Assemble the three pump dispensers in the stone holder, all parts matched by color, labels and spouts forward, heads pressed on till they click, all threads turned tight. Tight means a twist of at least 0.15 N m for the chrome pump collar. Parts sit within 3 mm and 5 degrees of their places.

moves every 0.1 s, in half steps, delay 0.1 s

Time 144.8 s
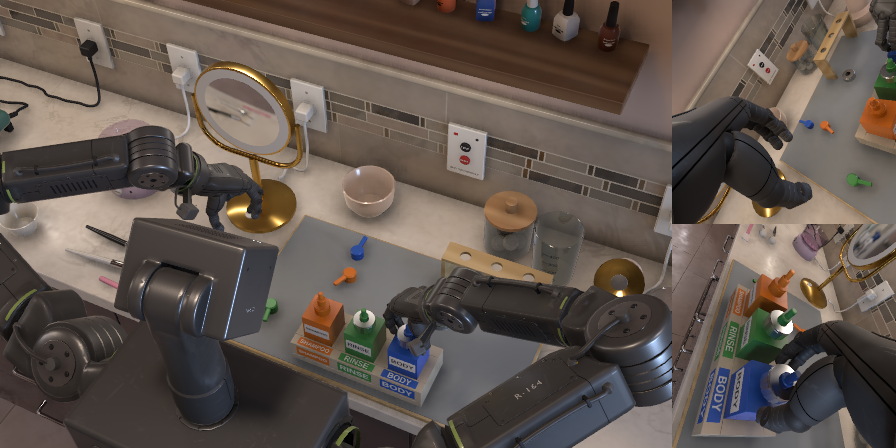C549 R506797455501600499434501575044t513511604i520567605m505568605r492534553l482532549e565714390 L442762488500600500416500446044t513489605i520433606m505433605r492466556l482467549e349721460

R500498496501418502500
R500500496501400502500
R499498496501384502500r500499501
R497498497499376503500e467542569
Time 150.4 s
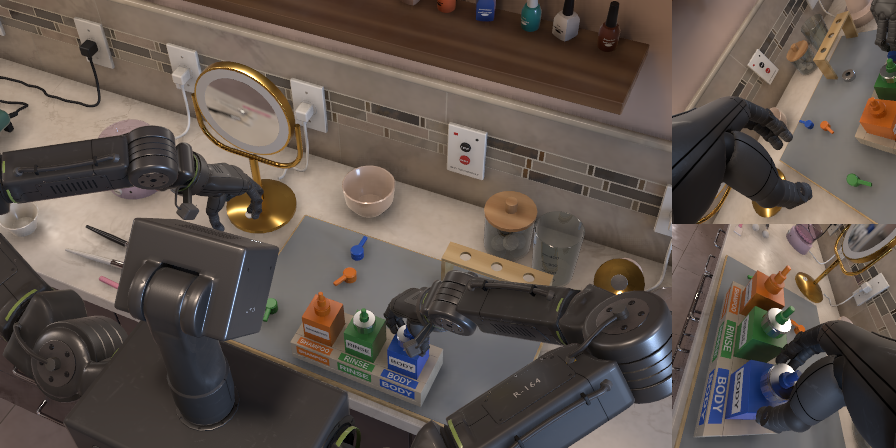C549 R506797454501600499438502578044t513511605i520567605m505568605r492534554l482533550e564713391 L442762488500600500416500446044t513489605i520433606m505433605r492466556l482467549e348721460

R499498498501410502500
R500498494500398504500
R498498494500390504500
R497498497500386504500e474550560
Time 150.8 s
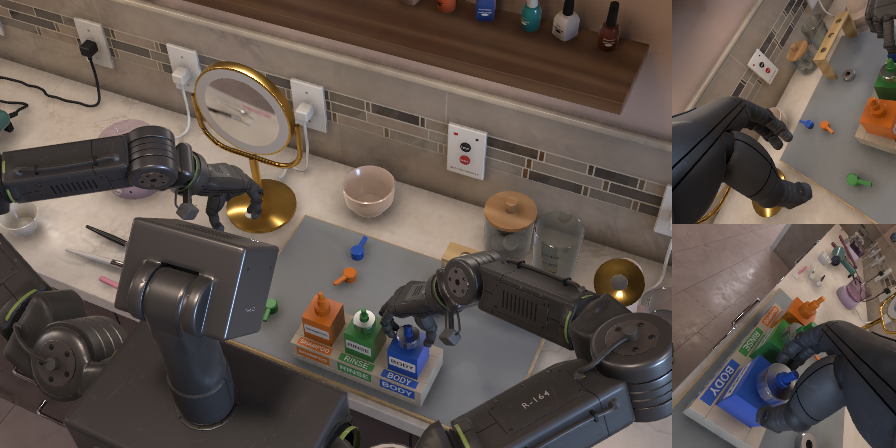C549 R506797455501600500407501537044t513511605i520567605m505568605r492534556l482533550e567726391 L442762488500600500416500446044t513489605i520433606m505433605r492466556l482467549e348721460

R497498499501392502500e461522571
R497498499501426502500
R499498498500462500500
hold
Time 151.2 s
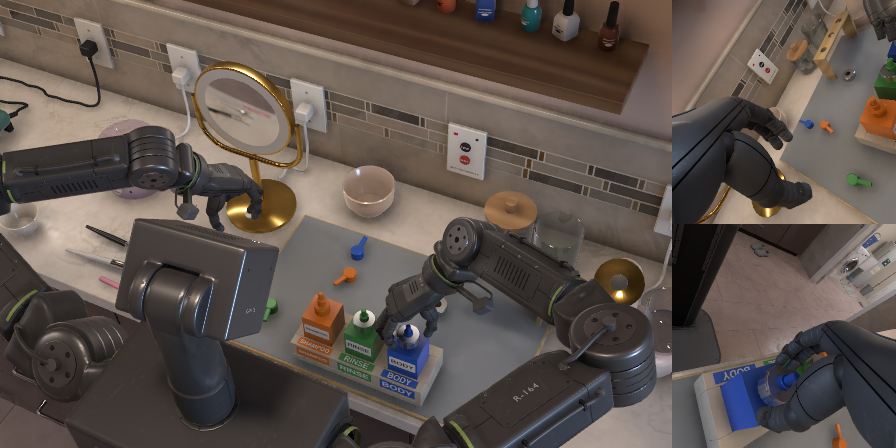C549 R506797455499600500403499476044t513511605i520567605m505568605r492534556l482533550e562732401 L442762488500600500416500446044t513489605i520433606m505433605r492466556l482467549e349721460

hold
hold
R499500498502504499500t500503500i500497500m500497500
R499500498t500505500i500495500m500495500
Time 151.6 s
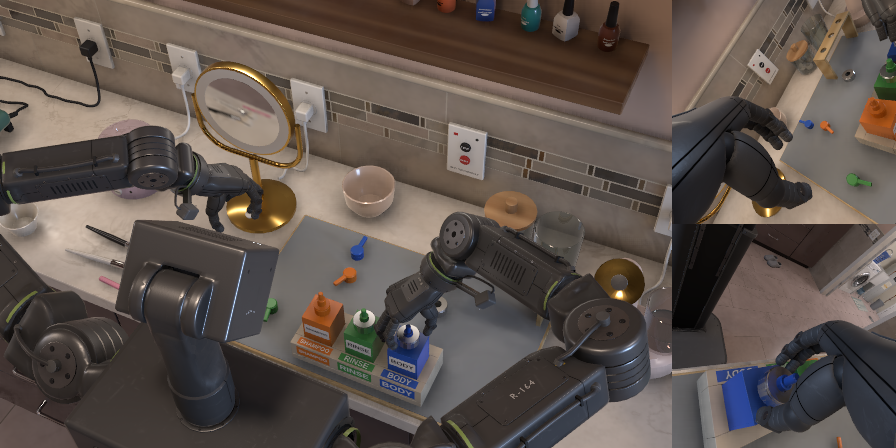C549 R506796455499600499404499471044t513511605i520567605m505568605r492534556l482533550e561732402 L442762488500600500416500446044t513489605i520433606m505433605r492466556l482467549e348721460

R499500498502506499500t500505500m500495500
R500498496500506500500t500505500i500495500m500495500
R500498496500508500500t500504500i500495500m500495500
R501498497500518500500t500504500m500495500
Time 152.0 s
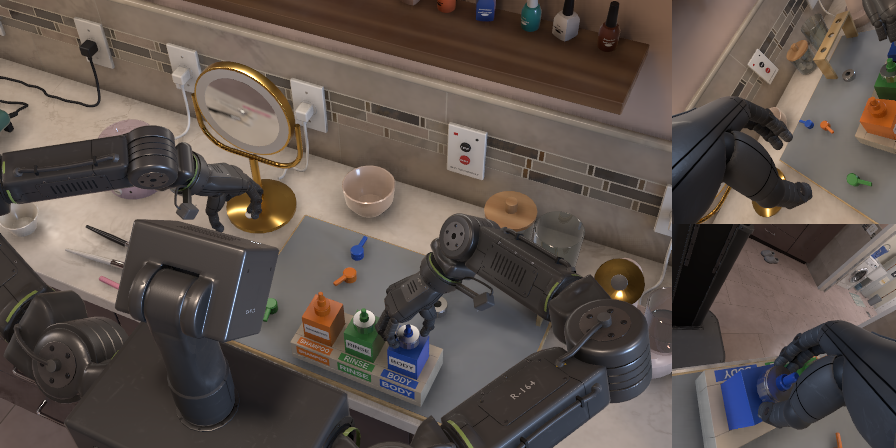C549 R506797455500600500404500474034t513516605i520562605m505562605r492534556l482533550e562732402 L442762488500600500416500446044t513489605i520433606m505433605r492466556l482467549e349721460

R501500497500552500500t500499500i500495500m500499500e518488469
R501500497500590500500t500505499i500499500m500498499
R503500497500616500500t501513497i499496499m500494498r500500498l500500499e526450440
R501500497502622499500t502521495i499492498m500490497l500500498
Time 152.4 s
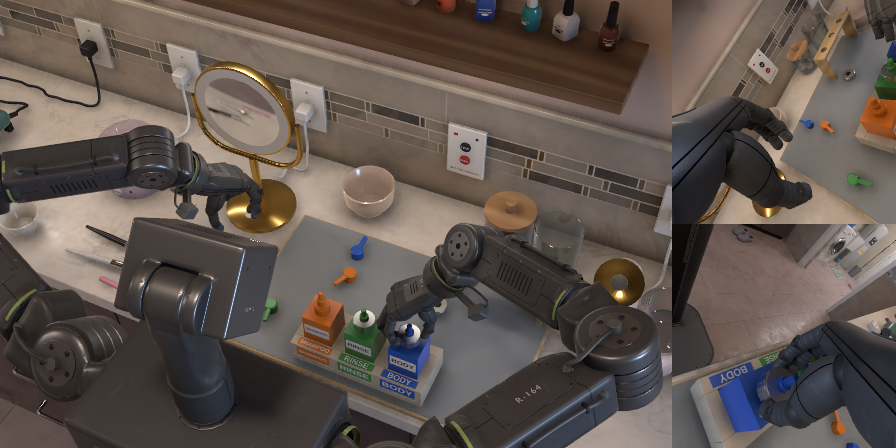C549 R506797455500600500400500501031t512516605i520559605m505560606r492534556l482533550e565730397 L442762488500600500416500446044t513489605i520433606m505433605r492466556l482467549e348721460

R501500497503604501500t503521494i499490497m500489496r500500497l501500498
R499498498503584501500l501500498
R499498496501568502500t502519495r500500498l501500498e468416512
R497500493499564503500i498490498r500500498l500500498e490472502
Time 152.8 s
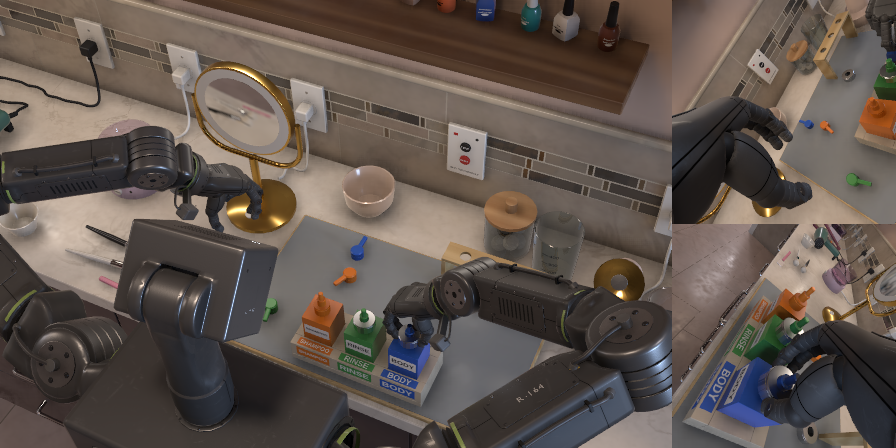C549 R506797455501600500421501562028t513519604i521559605m506560605r492534553l483533548e565716391 L442762488500600500416500446044t513489605i520433606m505433605r492466556l482467549e349721460

R497500493498580501500r500500498l500500498e525552482
R501500497500604500500e533592485
R507498502504624499500t504519495r500500498l500500498
R505498502504630500500e487558548
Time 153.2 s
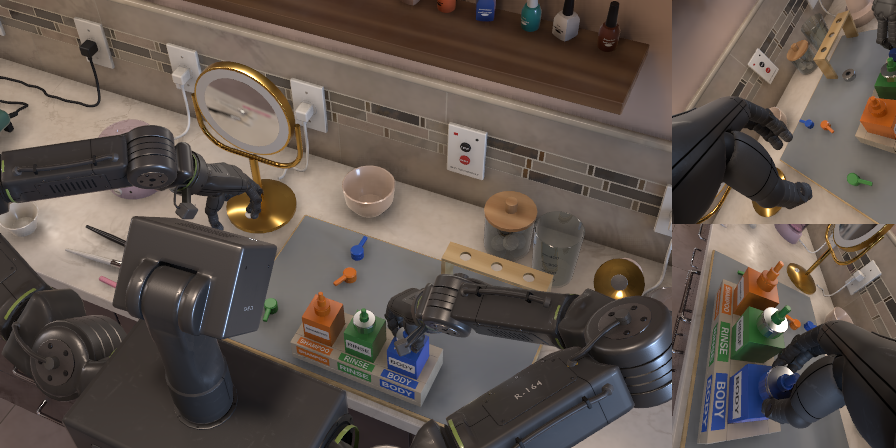C549 R505797454501600498458502591028t512519604i520559605m506560605r492534551l482533545e566718390 L442762488500600500416500446044t513489605i520433606m505433605r492466556l482467549e349721460

R501498502504630500500e458516583
R498500501502628499500r500501498l500501499e427468608
R499500498501628497500e398430618
R501498497500624496500e375406609
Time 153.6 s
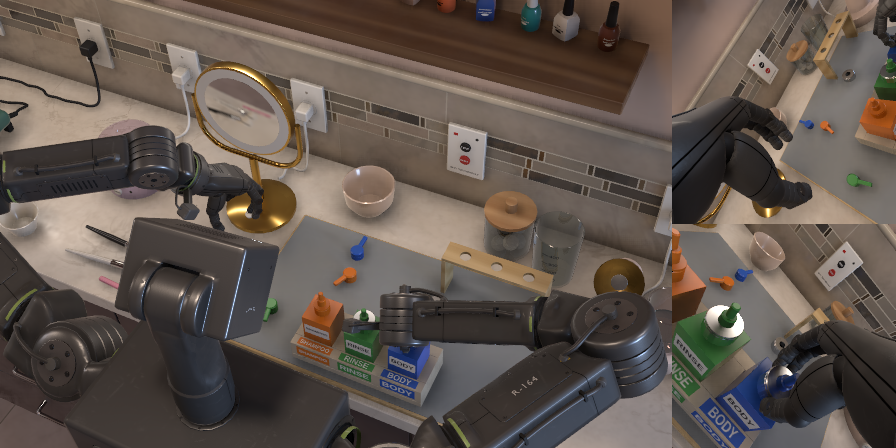C549 R506797455499600499534501594028t514519604i520559605m506560605r492534549l482533544e561723401 L442762488500600500416500446044t513489605i520433606m505433605r492466556l482467549e349720460

R503498497500590496500e398426575
R503496497500550496500
Rt501519495r499501499l500501499
hold
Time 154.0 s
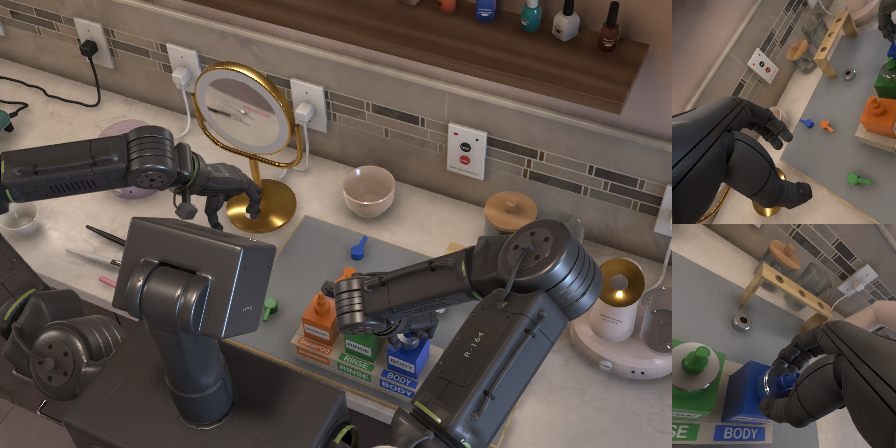C549 R505797455500600500580500560028t514519604i520559605m505560605r492535548l482534543e544711415 L441762488500600500416500446044t513489605i520433606m505433605r492466556l482467549e349721460

hold
hold
hold
R501500497500498500500t501513497i499494498m500493498e496494501
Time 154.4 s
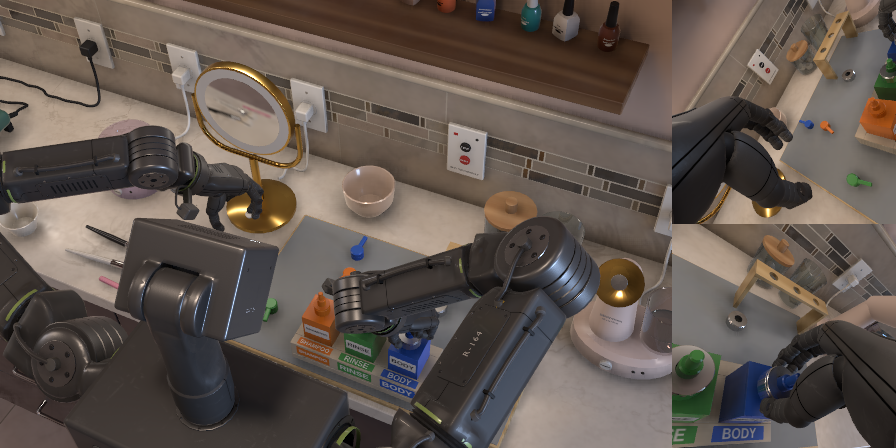C549 R506797455500600500581500559028t513519604i520559605m505560605r491535547l482535542e543710416 L442762488500600500416500446044t513489605i520433606m505433605r492466556l482467549e349721460

R500500496500494500500t500503500i500498500m500498500e492484501
R500500496500492500500t500499500i500501500m500501500e489480500
R500498496500486500500t500499500i500501500m500501500e488474496
R501498497500456500500t500499500i500502500m500502500e503468480
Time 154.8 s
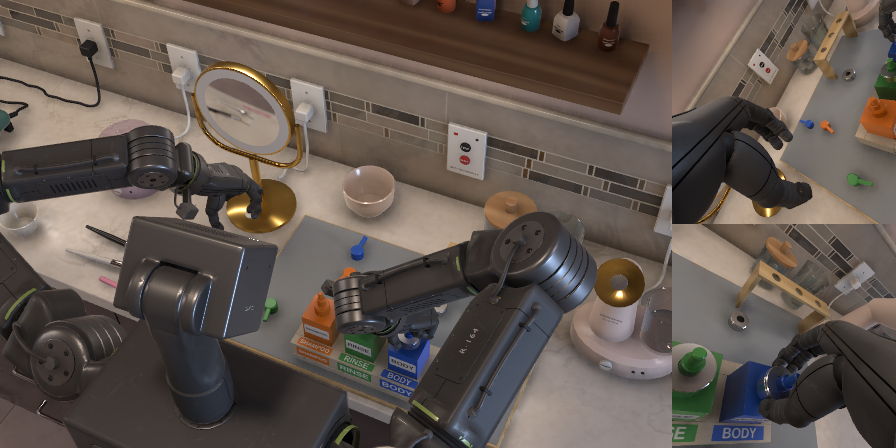C549 R506797455500600500579500561030t513517605i521560605m506560605r491535547l482535542e542708416 L442762488500600500416500446044t513489605i520433606m505433605r492466556l482467549e349720460

R501498497500422500500t500498500i500503500m500503500
R502498495500398500500t500494500i500507500m500507500r500500501l500500501e571510435
R502498495501390502500t499494500i499506500m500505500r500499505l500498504e600544415
R502500495501388502500t499496500r500499504l500499503e608568404
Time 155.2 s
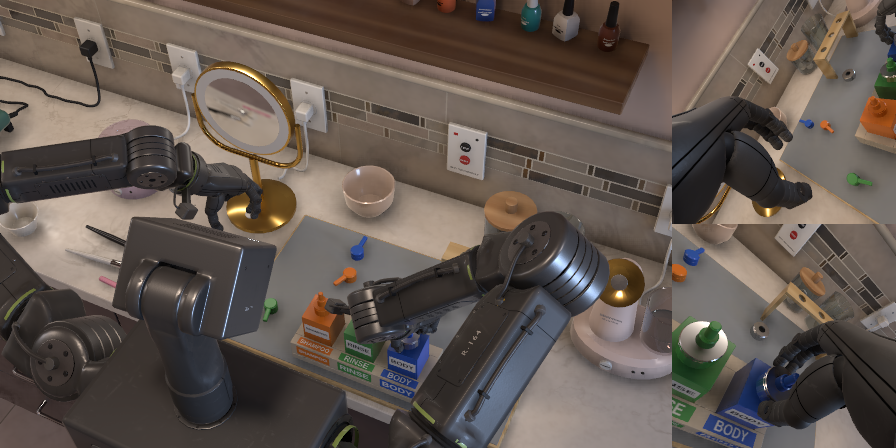C549 R506797455501600500550500586037t513515605i521564605m506564605r491535547l482535543e547704410 L442762488500600500416500446044t513489605i520433606m505433605r492466556l482467549e349721460

R503500497501388502500l501498505e591568404
R503500497502386499500r500500502l500500503e568554415
R501498497503388501500e539526440
R500498500503402503500r500500502l500500501e512496471
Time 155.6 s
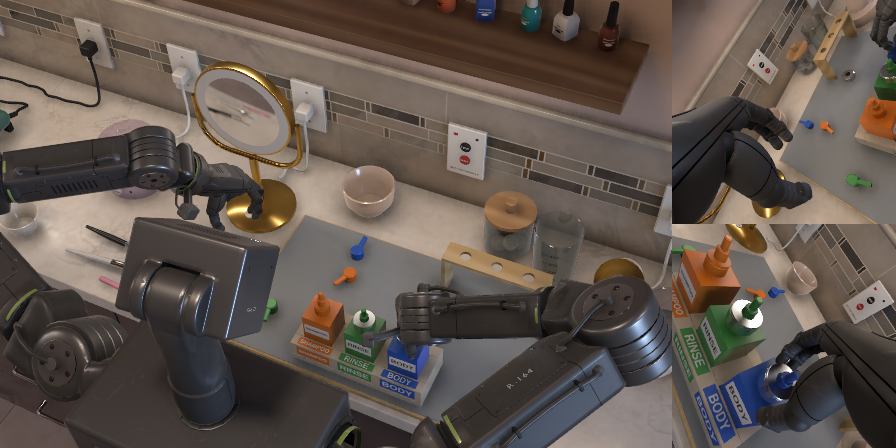C549 R506797455501600499484502599044t513511605i520567605m506567606r491534551l482533548e563715394 L442762488500600500416500446044t513489605i520433606m505433605r492466556l482467549e348721460

R500496500501420504500r500500502l501499502e489468500
R501496502503432501500e488476509
R500496504503432501500r500500502e509532501
R499498503503420501500
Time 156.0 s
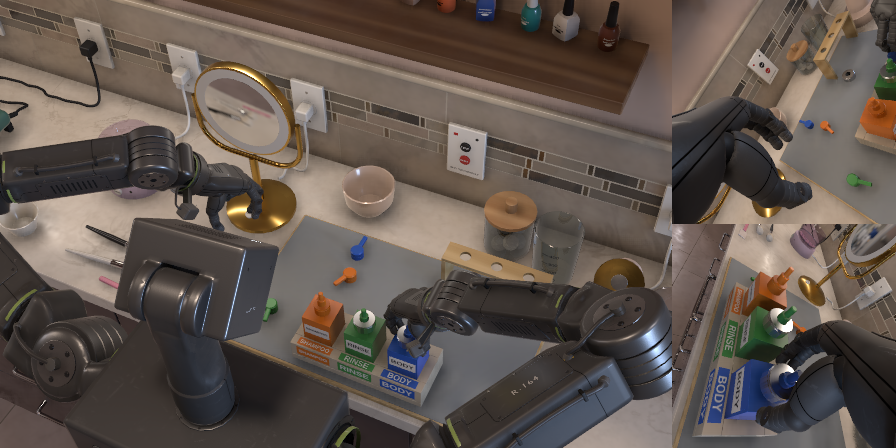C549 R506797454501600499436501577044t513511605i520568605m506567606r491534554l482533550e563712391 L442762488500600500416500446044t513489605i520433606m505433605r492466556l482467549e349721460

R501498497501406502500
R502498493499396503500
R500498496499390503500
R497498497501388502500e471546563
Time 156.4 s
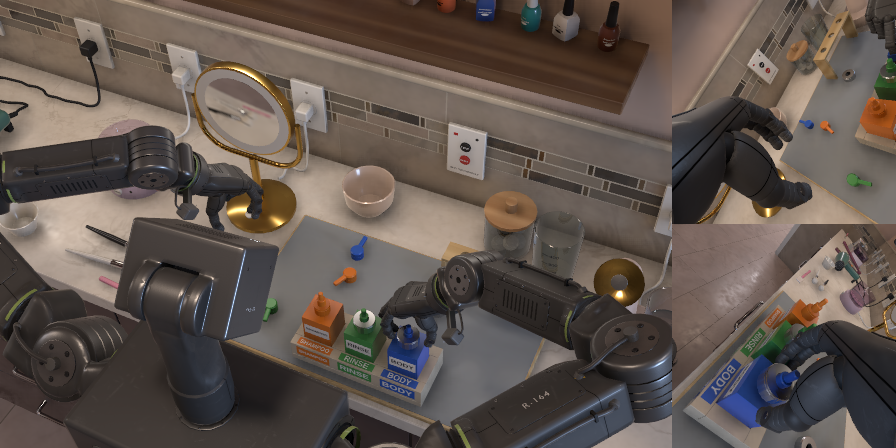C549 R507797455501600500406501534044t513511605i520568605m506567606r491534555l482532550e567727392 L442762488500600500416500446044t513489605i520433606m505433605r492466556l482467549e348721460

R496498500501398502500e464518566
R497498497501432502500
hold
hold
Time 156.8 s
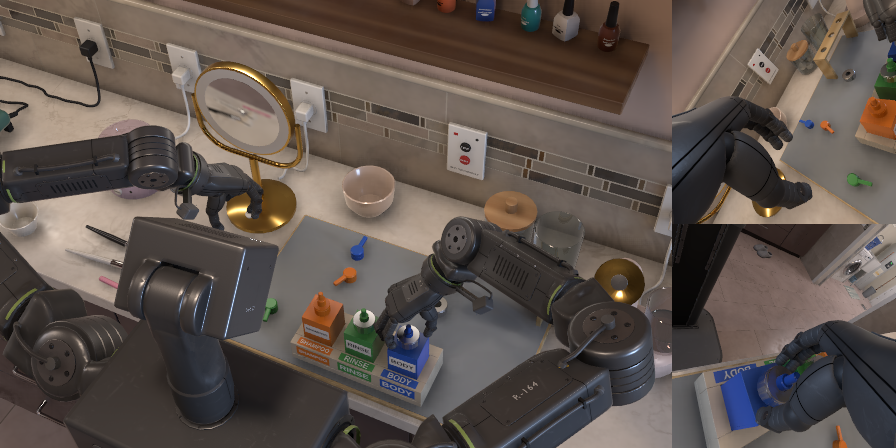C549 R506797455500600500403500475044t513511605i520568605m506567606r491534555l482532550e562732402 L442762488500600500416500446044t513489605i520433606m505433605r492466556l482467549e348721460

hold
hold
R500500500500502500500t500504500i500496500m500496500
R500500500500504500500t500505500i500495500m500495500
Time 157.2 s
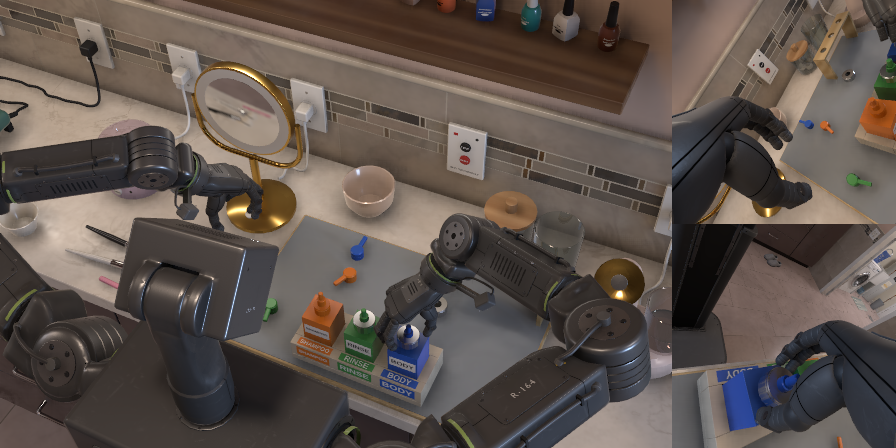C549 R506797455499600500404499471044t513511605i520568605m506567606r491534555l482532550e561732402 L442762488500600500416500446044t513489605i520433606m505433605r492466556l482467549e348721460

R499498498500506500500t500505500i500495500m500495500
R501498497500506500500t500505500i500495500m500494500
R501498497500508500500t500505500i500495500m500494500
R501500497500518500500t500505500i500495500m500494500
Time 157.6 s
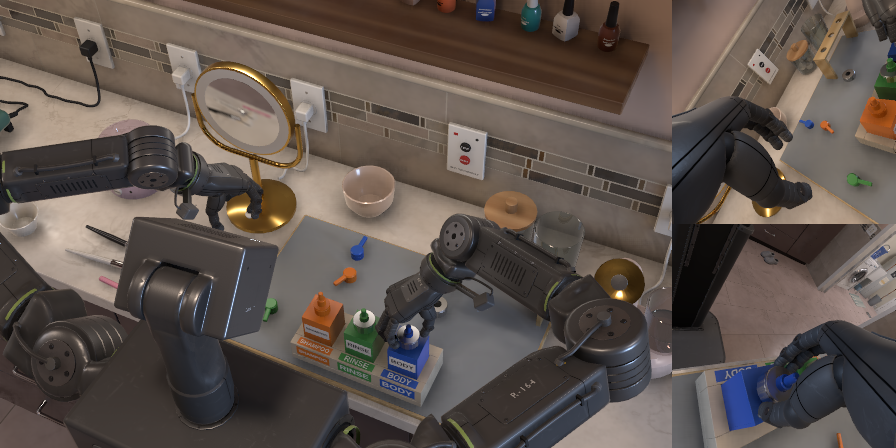C549 R506797455499600500404499474033t513516605i520562605m506562606r491534555l482532550e562732402 L442762488500600500416500446044t513489605i520433606m505433605r492466556l482467549e348721460

R501500497502552499500t500500499i500497500m500500499e519486467
R501500497501590497500t501509498i500496499m500495498
R502500495502616499500t502517496i499493498m499492497r500500498l500500498e526454440
R500500496500622500500t502523494i499490497m499488496l501500498
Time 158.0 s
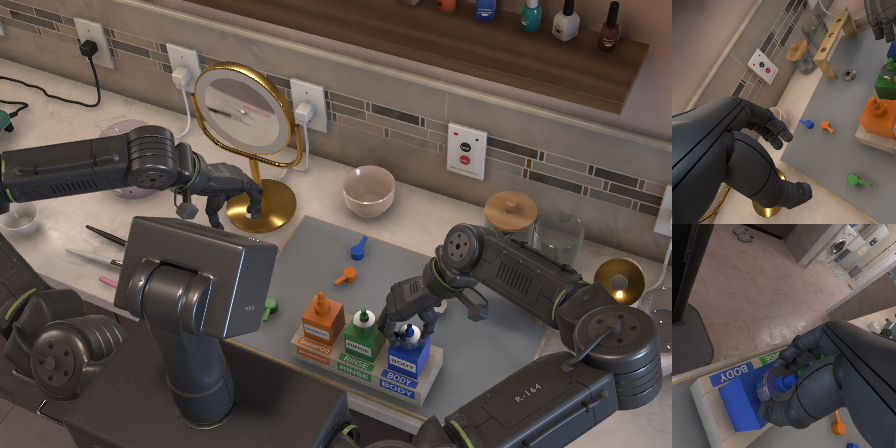C549 R506797455501600500400501501030t512517604i520559606m506560605r491534555l482532550e564730397 L442762488500600500416500446044t513489605i520433606m505433605r492466556l482467549e348720460

R500500496501604504500t502521494r500500498e493412477
R499498498501580504500i498489497r500500498l501501498
R501498497501564502500r500500498l501500498e462406517
R499498496500556500500r500500498l500500498e478450511
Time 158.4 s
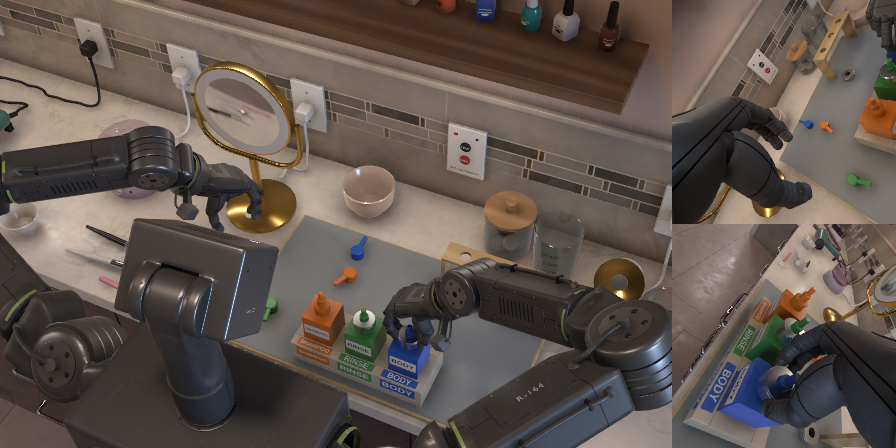C549 R506797455500600500421500561027t512519604i520559605m505559605r491534553l483533548e564716392 L442762488500600500416500446044t513489605i520433606m505433605r492466556l482467549e349721460

R497500493498566501500
R498502494500592500500r500500498l500500498
R504500499502616499500
R507498502504628499500
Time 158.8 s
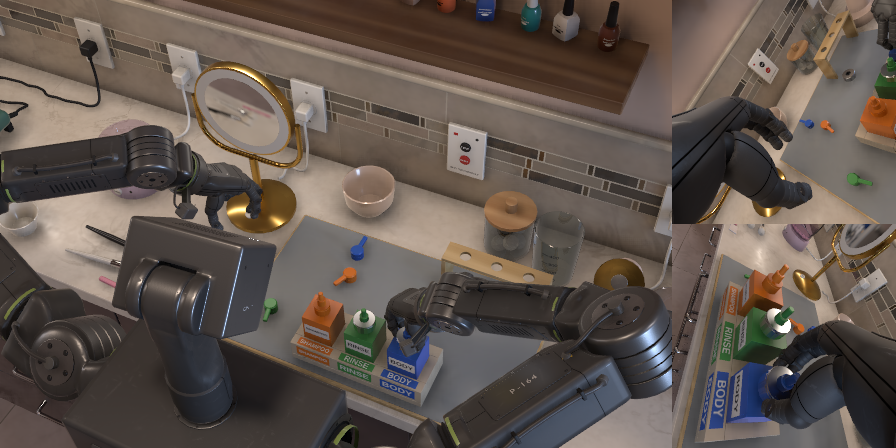C549 R505797454500600498451502587027t512519604i520559605m505559605r492534551l482533546e565715391 L442762488500600500416500446044t513489605i520433606m505433605r492466556l482467549e349720460

R505498502504630500500t503520494r500501498l500501499e474542564
R500500500502630499500e438488600
R499500498502630499500e408442616
R499500498501628497500e379412619
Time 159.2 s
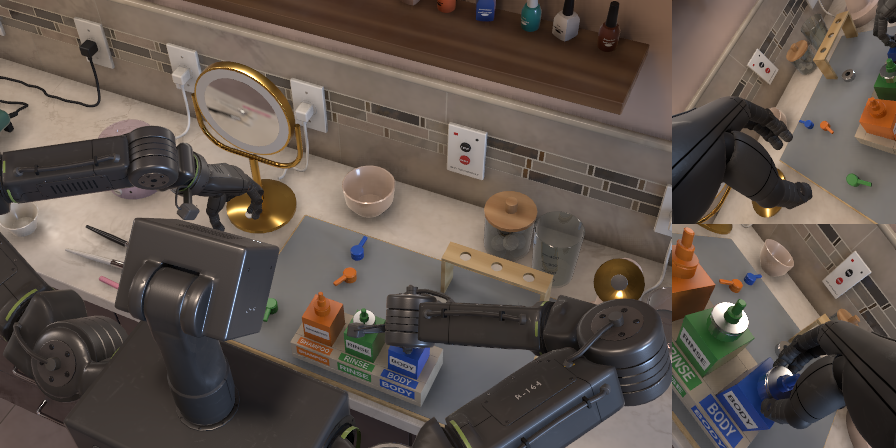C549 R506797455499600499526501596028t512519604i520559605m505559605r492535548l482534544e562724399 L442762488500600500416500446044t513489605i520433606m505433605r492466556l482467549e349721460

R501498497500606496500r500501499l500501499e385416590
R503496497500564496500
hold
R504498494499508498500
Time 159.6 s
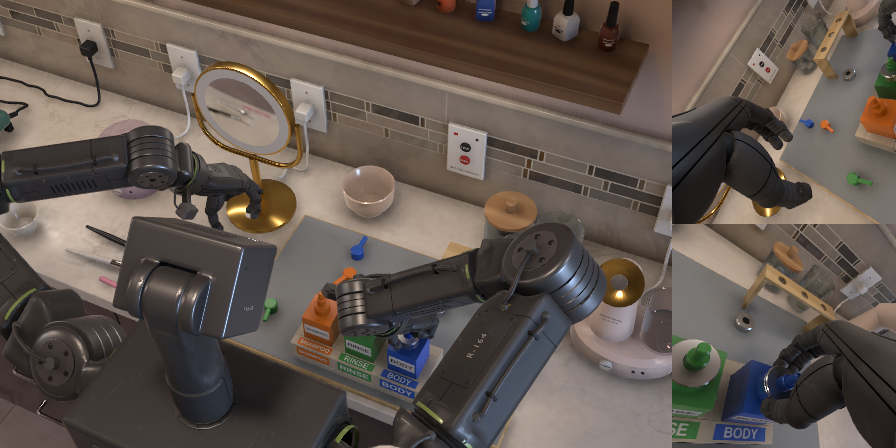C549 R506797455500600501579500562028t513519604i520559605m505559605r492535547l482534543e545711415 L442762488500600500416500446044t513489605i520433606m505433605r492466556l482467549e349721460

hold
hold
hold
hold
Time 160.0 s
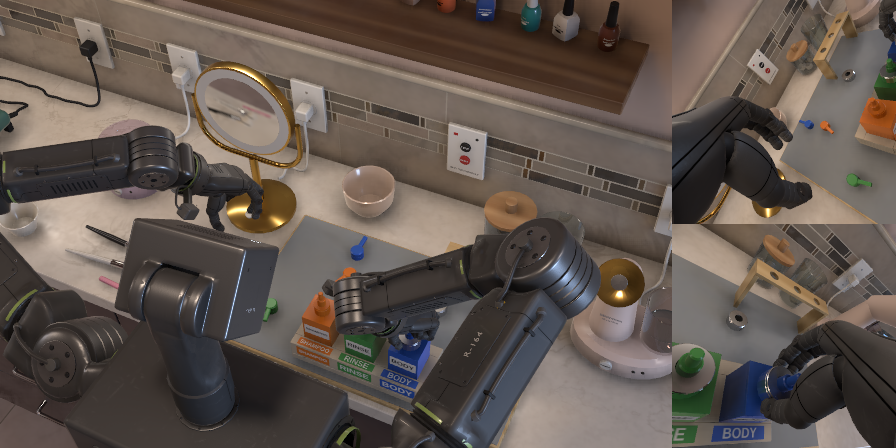C549 R506797455500600500581500559028t513519604i520559605m505559605r492536547l482535543e544711416 L442762488500600500416500446044t513489605i520433606m505433605r492466556l482467549e349721460

hold
hold
R501498497500498500500t501515497i499492499m500492498e494492502
R501498497500494500500t500504499i500498499m500498499e492486501
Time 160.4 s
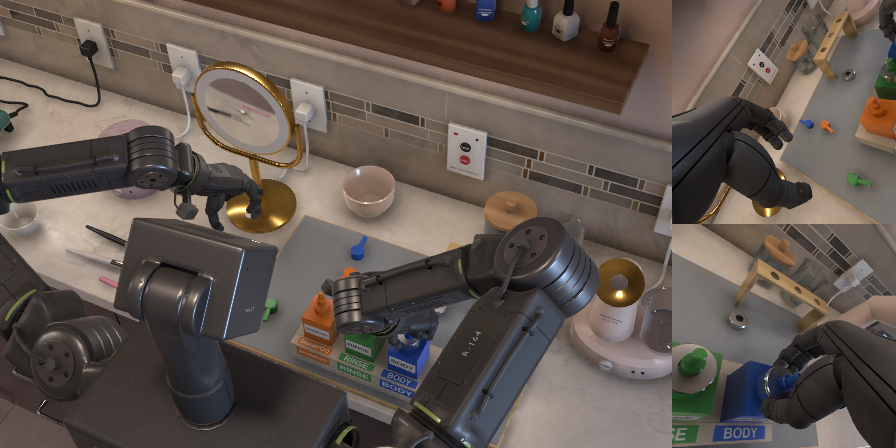C549 R506797455500600500581500559028t513519604i520559605m505559605r492536547l482535543e544711416 L442762488500600500416500446044t513489605i520433606m505433605r492466556l482467549e349721460

R501500497500492500500t500499500i500501500m500501500e489478500
R501500497500486500500t500499500m500501500e488474496
R501498497500456500500t500499500i500502500m500502500e501466480
R501498497500422500500t500498500i500502500m500503500
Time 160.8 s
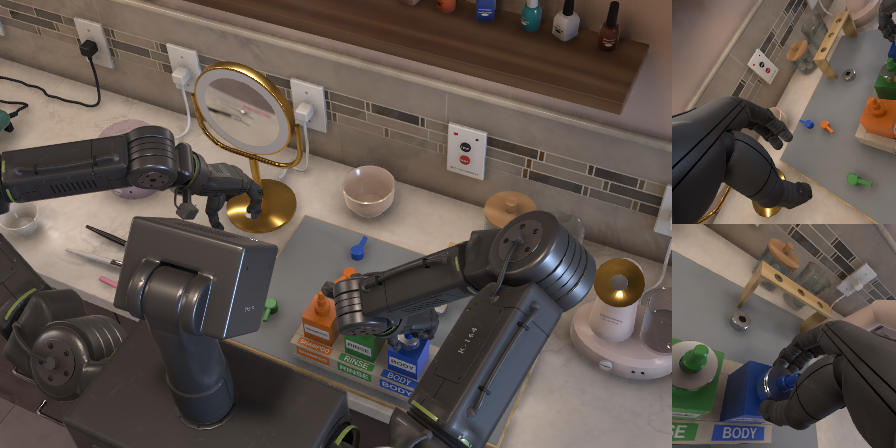C549 R506797455500600500578500563031t513517604i520560605m505560605r492536547l482535543e542707416 L442762488500600500416500446044t513489605i520433606m505433605r492466556l482467549e348721460

R500498496500398500500t500494500i500506500m500506500r500500501l500500501e573508435
R500498494500390500500m500506500e602544415
R502500495501388502500t500496500r500499505l500499504e609566401
R503500497501388502500t500499500i500502500r500499503l500499503e593566403
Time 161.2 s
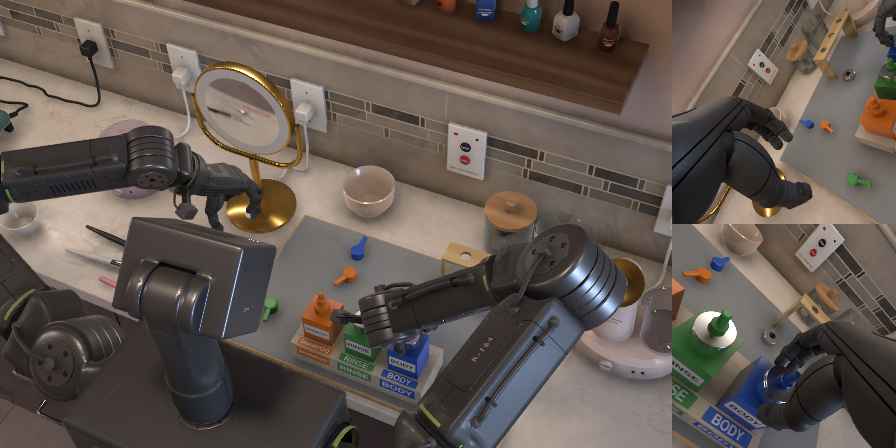C549 R506797455501600499535500594041t513512604i520565605m505566606r492536548l482535544e551707407 L442762488500600500416500446044t513489605i520433606m505433605r492466556l482467549e349721460

R503500497501386502500l501498503e568550415
R501498497501390502500r500500502l501499503e539524442
R499498498503404503500e512496471
R500496500503420503500e489466500
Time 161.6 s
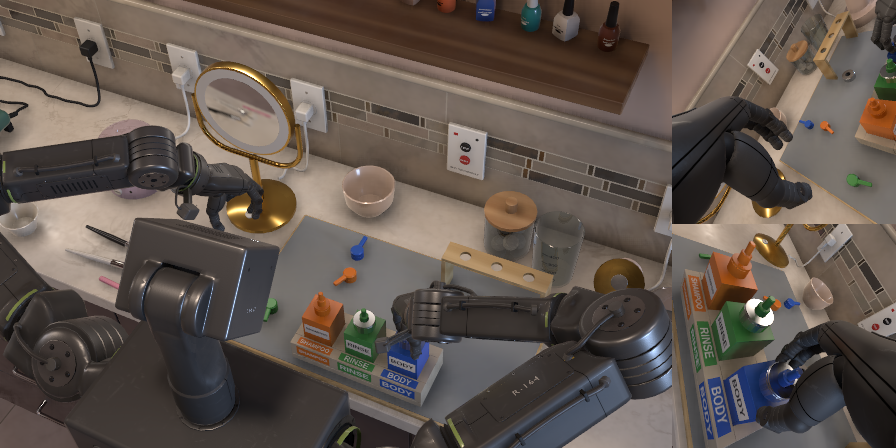C549 R506798454501600498468502595044t513511604i520567605m505568605r492535552l482533548e564716392 L442762488500600500416500446044t513489605i520433606m505433605r492466556l482467549e348721460

R501498502503432501500r500500502l500500501e484468513
R502496506503434501500l500500501e508524499
R501498504502422499500
R501498497501408502500r500499501
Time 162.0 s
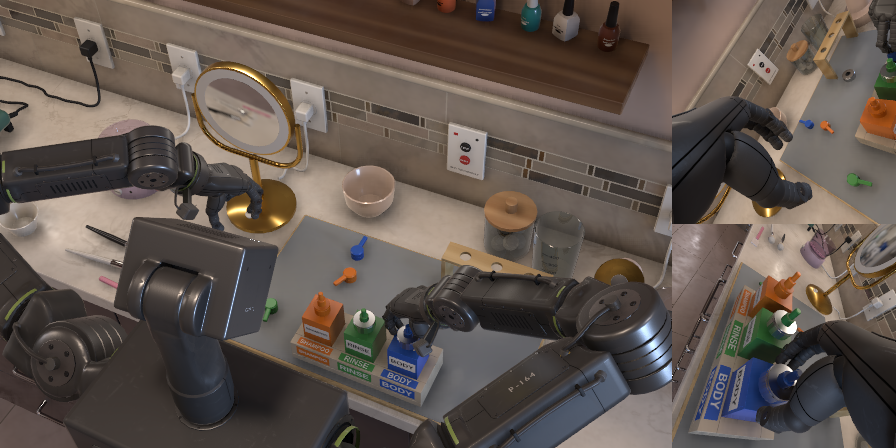C549 R506798455501600500429501570044t513511604i520567605m505568605r492535554l482533550e563713392 L442762488500600500416500446044t513489605i520433606m505433605r492466556l482467549e349721460

R500498494500396504500
R498496494500390504500
R497498497501388502500e472546560
R497498497501396502500
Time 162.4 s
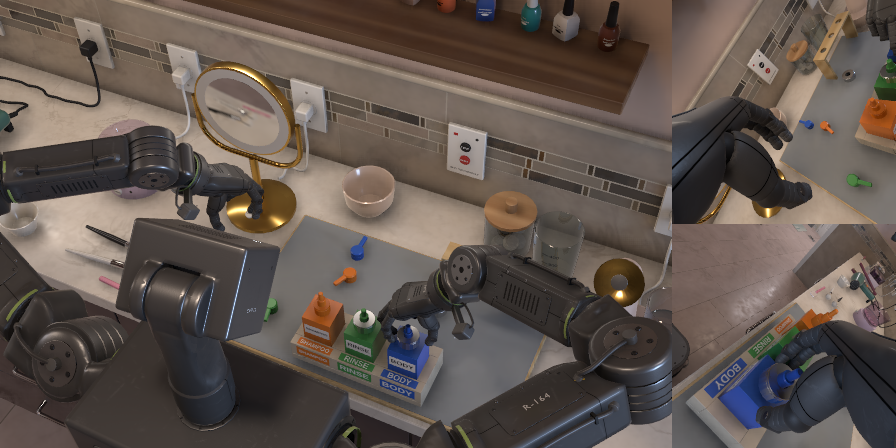C549 R506797455500600499402500519044t513511604i520567605m505568605r492534555l482533550e566730394 L442762488500600500416500446044t513489605i520433606m505433605r492466556l482467549e349721460

R497498499501430502500
R499498496500464500500
hold
hold
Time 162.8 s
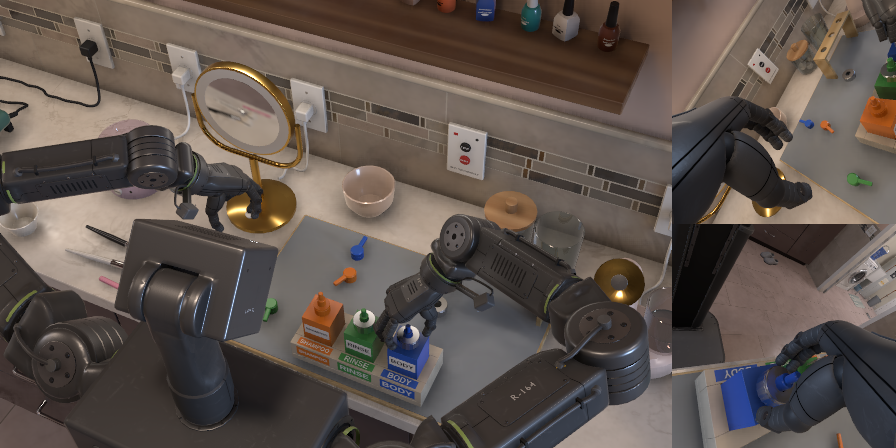C549 R506797455499600500404499472044t513511604i520567605m505568605r492534555l482533550e562733402 L442762488500600500416500446044t513489605i520433606m505433605r492466556l482467549e349721460

hold
R502500499500504500500t500503500i500497500m500496500
R500500500500506500500t500505500i500495500m500495500
R499500498500506500500t500505500i500495500m500495500
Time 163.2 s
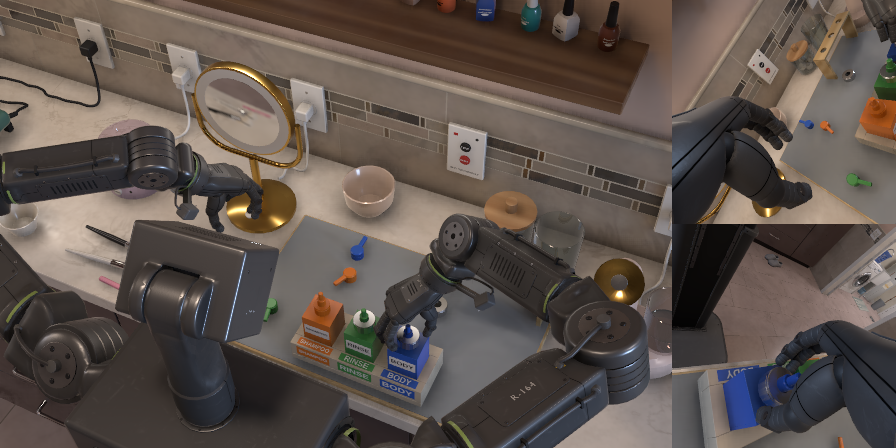C549 R506797455500600500404500471043t513511604i520567605m505567605r492534555l482533550e561733402 L442762488500600500416500446044t513489605i520433606m505433605r492466556l482467549e349721460

R500498496502506499500t500505500i500495500m501495500
R500498496500508500500t500504500i500495500m501495500
R501498497500518500500t500504500i500495500m500494500
R501500497500552500500t500499500i500495500m500500499e518486469
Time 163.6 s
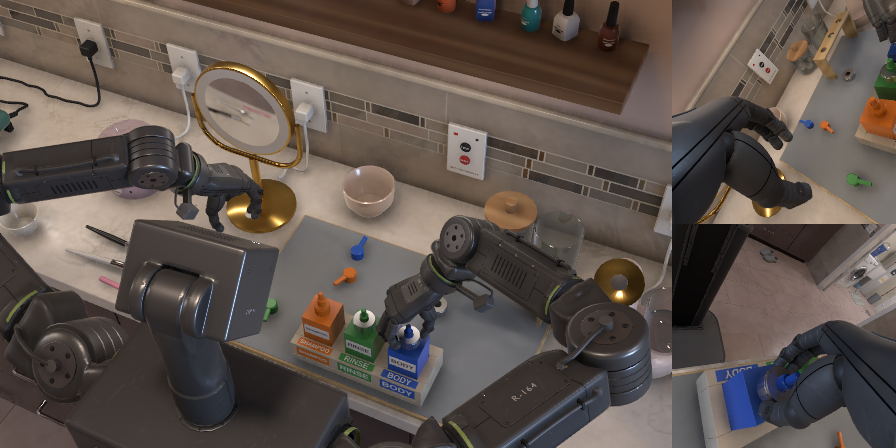C549 R506797455500600500403500475031t513517604i520560605m506561606r492534555l482533550e562733401 L442762488500600500416500446044t513489605i520433606m505433605r492466556l482467549e349721460

R501500497502588499500t500505500i500498500m500497499
R501500497502614499500t501513498i499495499m500494498r500500498l500500498e528456440
R501500497502620499500t502521495i499492498m499489497
R501500497501608502500t502520494i498491497m499488496r500500497l501500498e497414475
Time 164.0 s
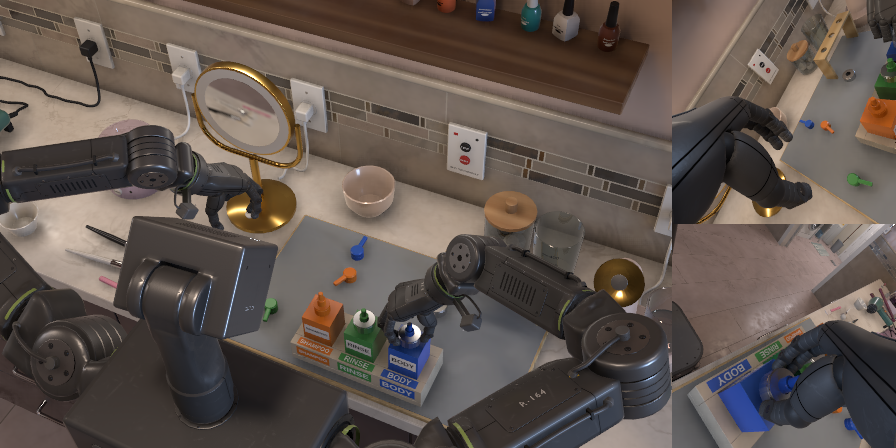C549 R506797455501600500402501518029t512518605i520558606m506561605r492534555l482533550e566729394 L442762488500600500416500446044t513489605i520433606m505433605r492466556l482467549e348720460

R501500497501592504500l501501498e481408497
R499500496501578504500r500500498e487444499
R497500493499584503500r500500498l500500498e509518486
R498500494500600500500i499490498r500500498l500500498
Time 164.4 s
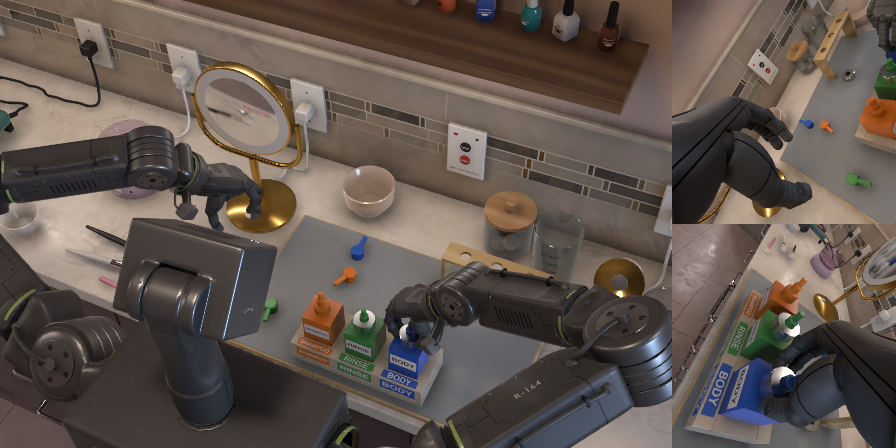C549 R506798455501600500429501571027t513520604i520559605m505561605r492534552l483533547e565715391 L442762488500600500416500446044t513489605i520433606m505433605r492466556l482467549e349720460

R504498500502618499500
R505496502504628500500r500500498l500500498
R503498501504614500500e479532556
R502498499504588499500
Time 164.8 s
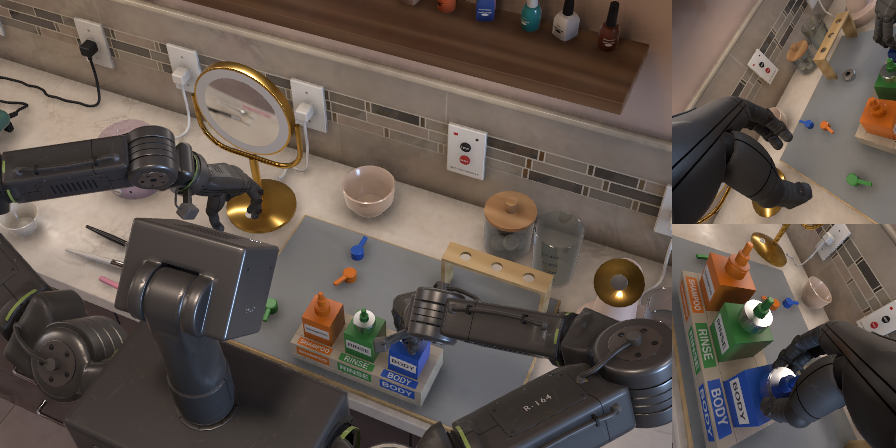C549 R506798455500600498487502599027t514520604i520558605m505560605r492534550l482533545e567727391 L442762488500600500416500446044t513489605i520433606m505433605r492466556l482467549e349721460

R502498499502566499500t500518495r499501499l500501499e466488556
R501498497502556499500t500515496i499493498m500490497e465476553
R501498497500552500500t500512497i499495498m500491497e456458556
R503498497499552498500t501514496i499494498m500490497r500501499l500501499e451452556
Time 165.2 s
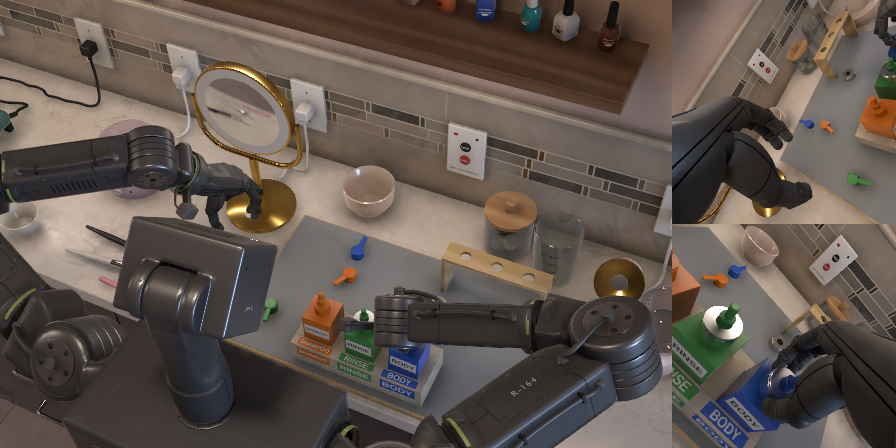C549 R506798455500600500534500594027t512519604i520558605m505560605r491534548l482534543e562727401 L442762488500600500416500446044t513489605i520433606m505433605r492466556l482467549e349721460

R503498497499544498500t503517496i498493498m500489497e456454545
R503498497499534498500t505519495i498492498m499488496r500501499e464468534
R502498495500524500500t507519495r500501499e473478524
R504498494500520500500
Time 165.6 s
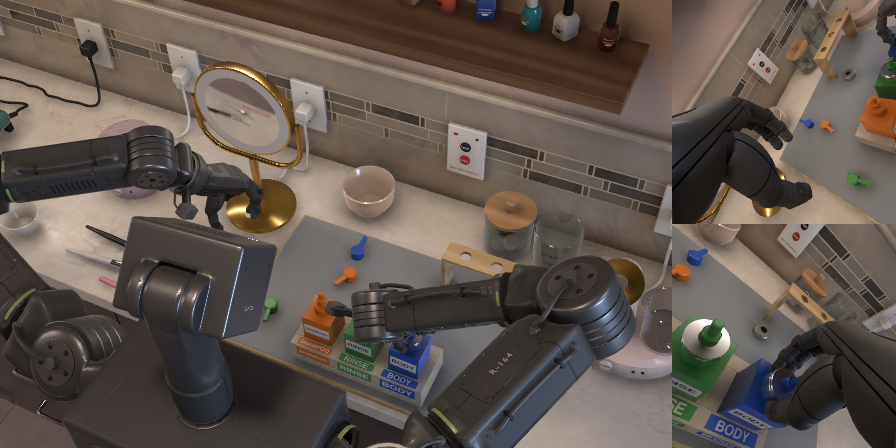C549 R506798455500600500558500582027t509519604i520557605m506561606r492535547l482535543e554719409 L442762488500600500416500446044t513489605i520433606m505433605r492466556l482467549e349721460

R503498497500494500500t508519495r500501500e505506496
hold
hold
Rt508520495
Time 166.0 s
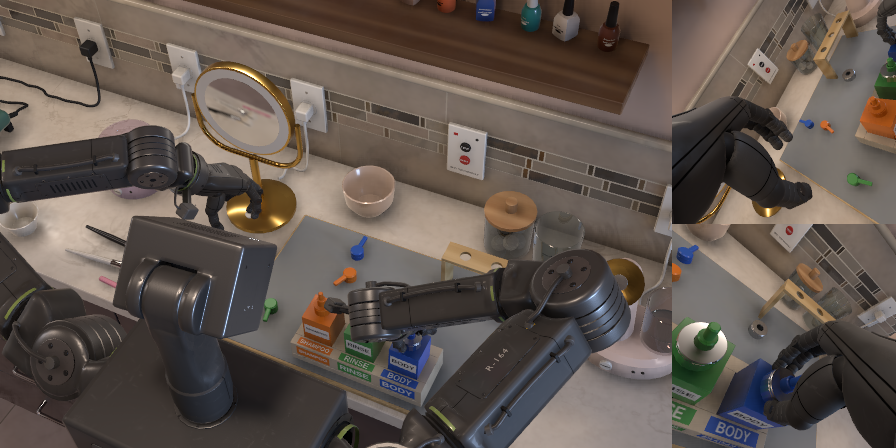C549 R506798455501600500559499581028t510519604i520557605m505560605r492536547l482535542e554719409 L442762488500600500416500446044t513489605i520433606m505433605r492466556l482467549e349720460

hold
R500500496500504500500e495496504
R500500496500514500500e484484513
R500498496500522500500e475472518
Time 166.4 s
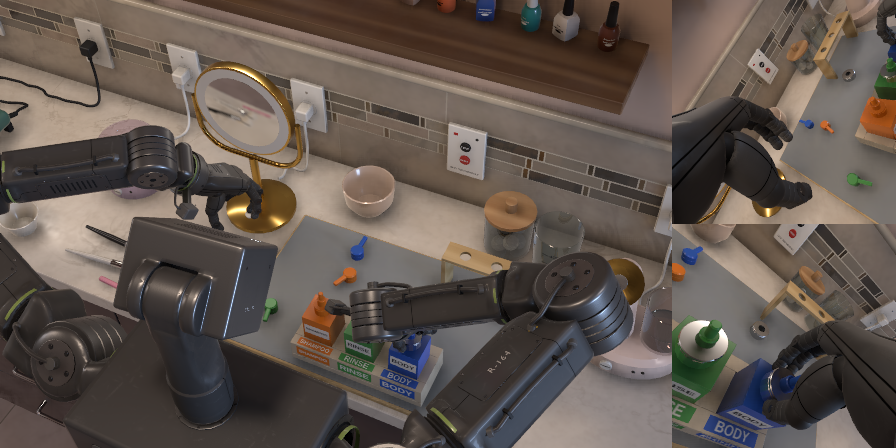C549 R506798455501600500559500581028t511519604i520557605m505560605r492536547l482535542e554719409 L442762488500600500416500446044t513489605i520433606m505433605r492466556l482467549e349721460

R501498497500526500500e466470524
R501500497500494500500t509520495e509510494
hold
Rt511520495
